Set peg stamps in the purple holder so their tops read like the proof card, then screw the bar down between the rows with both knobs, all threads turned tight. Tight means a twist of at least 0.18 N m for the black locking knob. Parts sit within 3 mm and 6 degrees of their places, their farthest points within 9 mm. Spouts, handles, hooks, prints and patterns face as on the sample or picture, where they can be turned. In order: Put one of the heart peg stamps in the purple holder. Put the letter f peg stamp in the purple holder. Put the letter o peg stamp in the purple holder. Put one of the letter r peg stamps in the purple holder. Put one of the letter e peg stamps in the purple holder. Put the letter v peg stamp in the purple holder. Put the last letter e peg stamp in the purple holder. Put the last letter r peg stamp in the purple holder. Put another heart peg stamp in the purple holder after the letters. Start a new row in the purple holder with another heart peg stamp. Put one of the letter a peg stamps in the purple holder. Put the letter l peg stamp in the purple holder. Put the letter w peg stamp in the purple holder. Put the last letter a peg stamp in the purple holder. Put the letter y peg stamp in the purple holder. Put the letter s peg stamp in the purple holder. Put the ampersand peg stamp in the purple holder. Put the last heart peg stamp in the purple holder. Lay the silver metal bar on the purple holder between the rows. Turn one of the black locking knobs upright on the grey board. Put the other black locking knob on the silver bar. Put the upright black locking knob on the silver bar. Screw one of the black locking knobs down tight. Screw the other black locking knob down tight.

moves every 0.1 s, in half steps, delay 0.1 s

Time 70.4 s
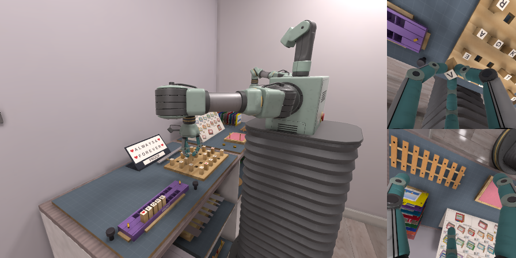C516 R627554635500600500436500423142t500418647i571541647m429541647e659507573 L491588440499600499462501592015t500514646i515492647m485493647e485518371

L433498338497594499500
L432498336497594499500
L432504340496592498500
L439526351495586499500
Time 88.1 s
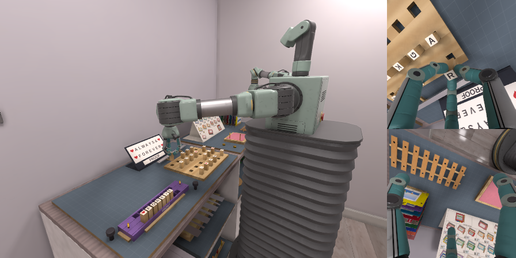C516 R627555635500600500436500423142t500418647i571541647m429541647e659507573 L467596468500600500438500422015t500514646i514493646m485492646e480529400

L513456419498600501500
L512478414497610499500i490502496
L513490411497614499500
L514496413497616499500
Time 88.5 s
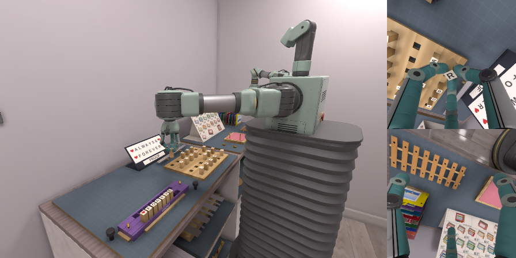C516 R627554635500600500436500423142t500418647i571541647m429541647e659507573 L469588457499600499408499461015t500513645i514493647m485492646e481522389

L513498411497616499500e517478423
L513498411497616499500e520478423
L513498411496616498500
L514498413496616498500
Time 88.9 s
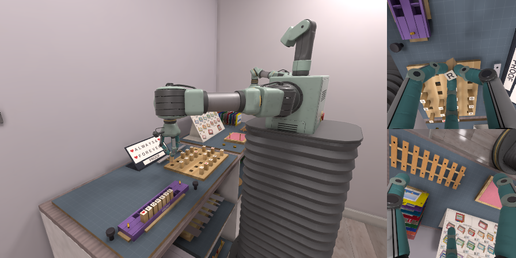C516 R627554635500600500436500424142t500418647i571541647m429541647e659506573 L470588444498600499402499520015t500513645i514493647m485492646e483519378

L514498413496614498500
L514498413498614497500
L514498413498614497500
L516498412496616498500
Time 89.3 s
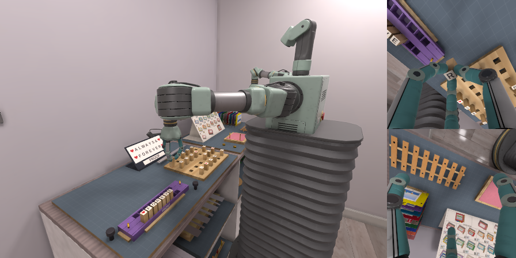C516 R627555635500600500436500423142t500418647i571541647m429541647e659506573 L472588432499600498430501571015t500513645i514493647m485492646e487517366

L516498412496616498500t500497499i489502495m511503496
L513498411496616498500
L513500411496616498500
L514506413498616497500
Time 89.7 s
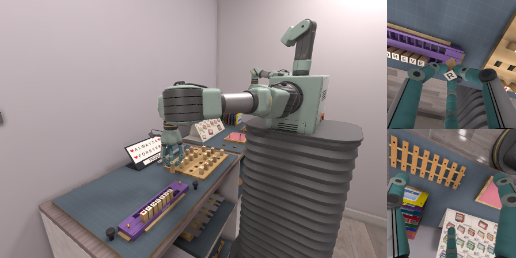C516 R627554635500600500436500423142t500418647i571541647m429541647e659506573 L474588419498600497481503598015t500513646i514492646m485492647e493517354

L515524415496614498500
L514546420496608498500t500498499
L510566438496582498500
L507576461499552498500
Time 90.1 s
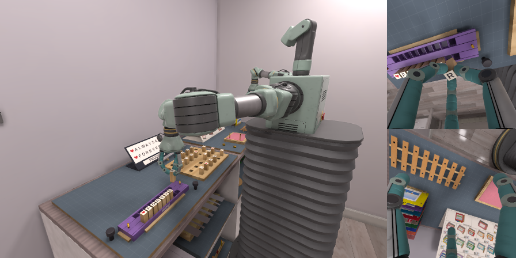C516 R627554635500600500436500423142t500418647i571541647m429541647e659506573 L476592406498600497538504592015t500513646i514492646m485492647e500520344

L503558482499526498500
L502536492m511502495
L501514497500504500500
hold
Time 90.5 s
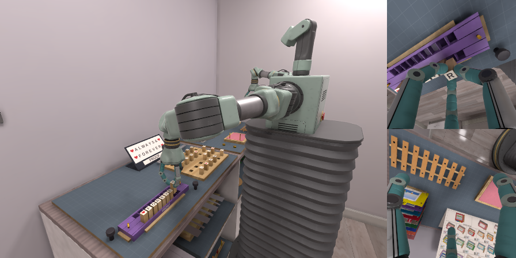C516 R626554635500600500436500423142t500418647i571541647m429541647e658506573 L477601403498600496553504585015t500513646i514492646m485492647e502523342

hold
hold
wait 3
L502498499
Lm512502495
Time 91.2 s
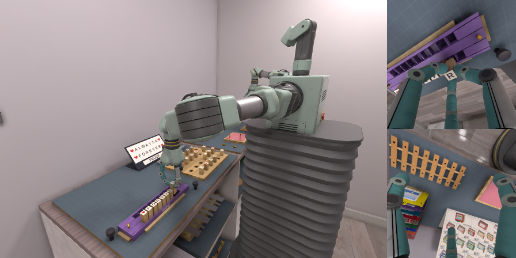C516 R627554635500600500436500423142t500418647i571541647m429541647e659506573 L477601403498600496553504585015t500513646i514492646m485491647e502523342

hold
hold
L503498501
L503502501
L503506501500502500500
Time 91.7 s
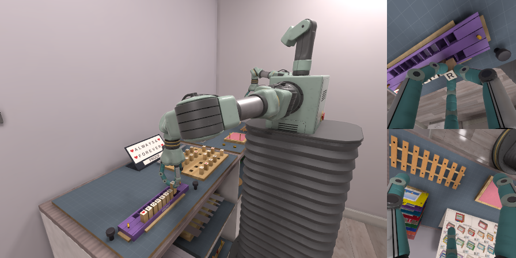C516 R627554635500600500436500423142t500418647i571541647m429541647e659506573 L477601403498600496553504585015t500513646i514492647m485491647e502523342

L502514499
L502520499
L502526499t500499499
L502526499
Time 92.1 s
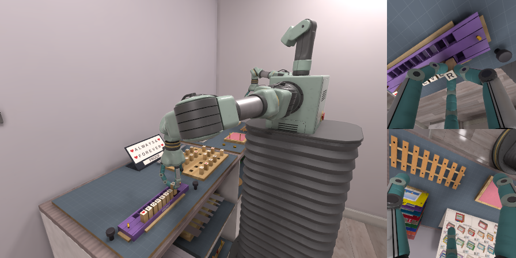C516 R627554635500600500436500423142t500418647i571541647m429541647e659506573 L477603403498600496554504584015t500513646i514492647m485491647e501523342

L501524497
hold
Lt500498500
Lm511503495
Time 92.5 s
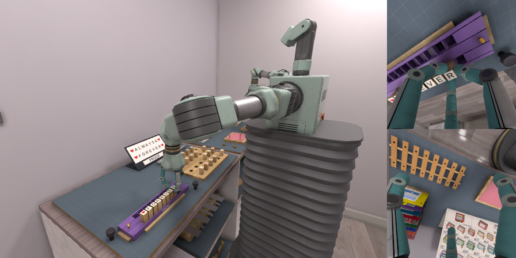C516 R627554635500600500436500423142t500418647i571541647m429541647e659506573 L477607403498600496554504584015t500514645i514492646m485491647e501524343

L502500499
hold
hold
hold
hold
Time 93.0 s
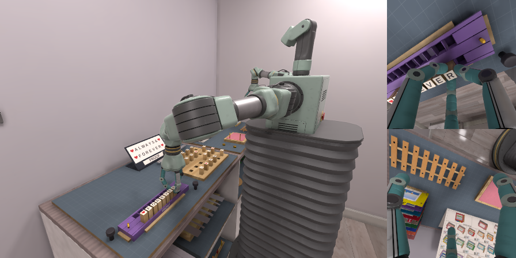C516 R627554635500600500436500423142t500418647i571541647m429541647e659506573 L477607403498600496554504584015t500513646i514492646m485491646e501524343

L501498497t500499500i494501498m506501498
L501496497t500501500i499500500m501500500
L501494497t500502500i501499500m499499500
L502490499t500503500i502499500m498499500
L503468501500498500500t500504500i503498500m497498500
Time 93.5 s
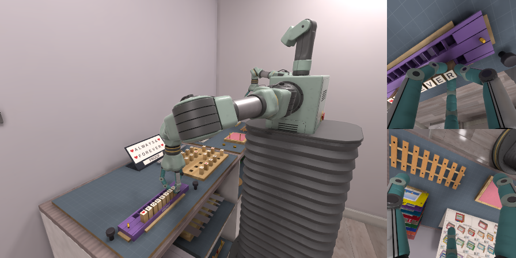C516 R627554635500600500436500423142t500418647i571541647m429541647e659506573 L477607403498600496554504584018t500515646i516492647m483490647e501524343

L507444508500492500500t500509500i507496499m493496499
L528436537501466502500t500509500
L552442574503436501500t500507500i505497500m496498500e468480544
L575462605504410502500
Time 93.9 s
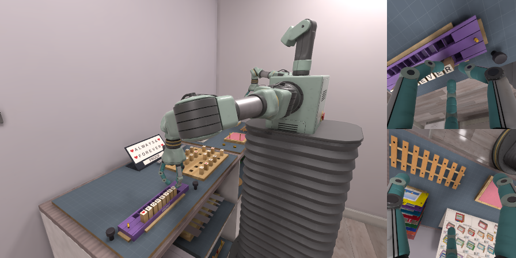C516 R627554635500600500436500423142t500418647i571541647m429541647e659506573 L478600406498600496547504588033t500524646i521488646m478487646e501523343

L586478624505394501500t500502500
L592490630505388501500
L595496632504384500500
L595498632504384500500
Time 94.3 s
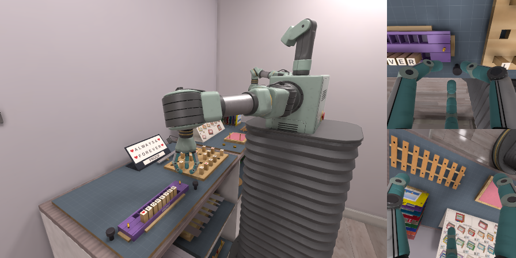C516 R627555635500600500436500423142t500418647i571541647m429541647e659506573 L491597424498600498497502600036t500526646i523487647m477487647e493520354

L595500632504382500500
L595500632504384500500
L591506625504388500500e461534659
L574524600504408500500e475538632
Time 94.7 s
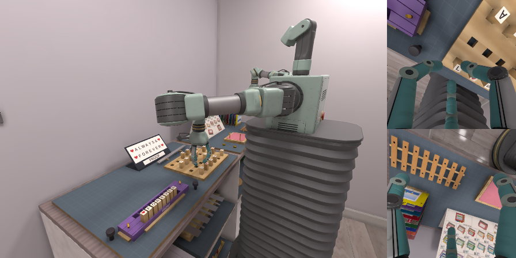C516 R627555635500600500436500423142t500418647i571541647m429541647e659506573 L505597444499600498442501581036t500526646i523487647m477487647e483524376

L552542569504434500500e488536599
L529540538e496534558
L514526515502482499500
L505510504502492499500
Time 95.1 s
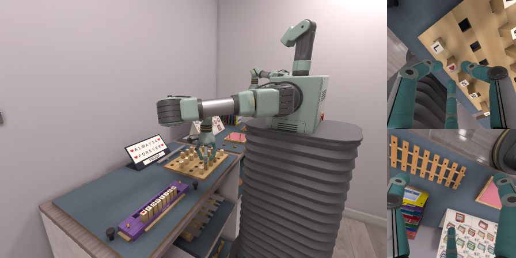C516 R627555636500600500436500423142t500418647i571541647m429541647e659507573 L513602455499600500418500557036t500526646i523487647m477487647e480529394

L502502499
hold
hold
L501512497t500497500i496502500m504502500
L501524497t500496500i495502500m505502500
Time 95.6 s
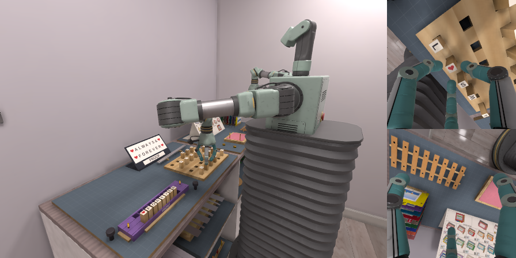C516 R627555635500600500436500423142t500418647i571541647m429541647e659507573 L513603456500600500416500555036t500526646i523487647m477487647e480530395

L501532497i495502500m505502500
L501528497t500496501i495502500m505503500
Lt500496501i495503500m505503500
Lt500496500m505503500
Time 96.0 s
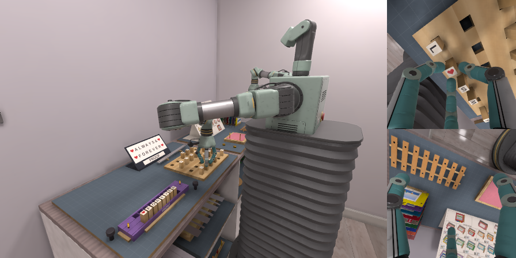C516 R627555635500600500436500423142t500418647i571541647m429541647e659507573 L513607456500600500416500555026t500522646i518490647m482489647e481533395

Lt500494500i495503500m505503500
L501496497t500494500i499500500m500500499
L501474497t500495500i500500499m500500499
L498444497500502500500t500498498i494503497m507504497
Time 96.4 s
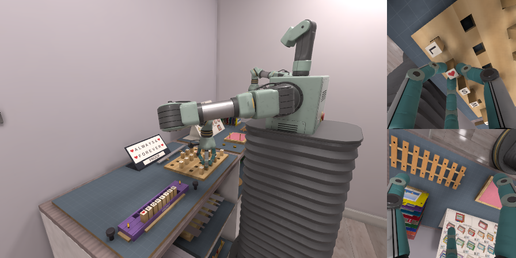C516 R627555635500600500436500423142t500418647i571541647m429541647e659507573 L513608456500600500416500555019t500517647i515491648m484491648e481534395

L493406488500510500500t500496497i489506495m512507495
L485384474500522500500i488506495m512506495
L465394444500550500500m511504495
L444424412498576501500i489503496
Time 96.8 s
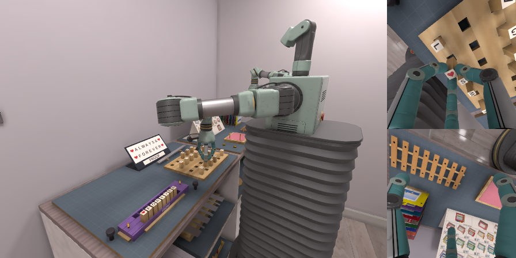C516 R627555635500600500436500423142t500418647i571541647m429541647e659507573 L512598455500600500418500558016t500515646i515493647m485493647e480527393

L427458390496598500500m511503496
L420480378496610500500
L416492375496616500500i489503495
L415496374496618500500
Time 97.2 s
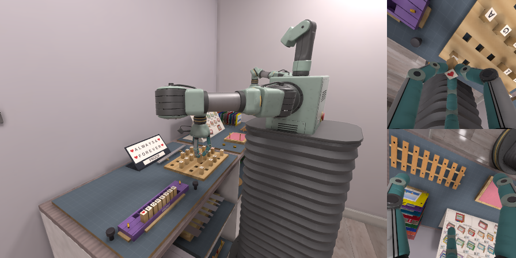C516 R627554635500600500436500423142t500418647i571541647m429541647e659507573 L503588441499600499449500586016t500515646i515493647m485493647e484518375

L415498374496618500500
L418502374495616499500
L421522380495612499500
L427548390495604499500
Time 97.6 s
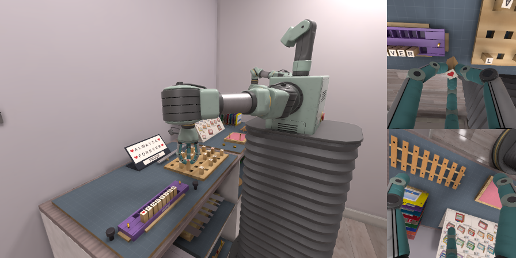C516 R627554635500600500436500423142t500418647i571541647m429541647e659507573 L490588423498600498507502600016t500515646i515493647m485493647e493518354

L447570417497578499500
L467578447497548499500m511502495
L486560476
hold
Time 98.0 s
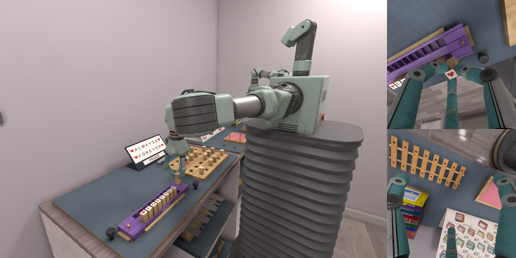C516 R627554635500600500436500423142t500418647i571541647m429541647e658507573 L480597409498600497550503587016t500515646i515493647m485493647e500522345

hold
Li488502495m511502495
hold
Lt500497498
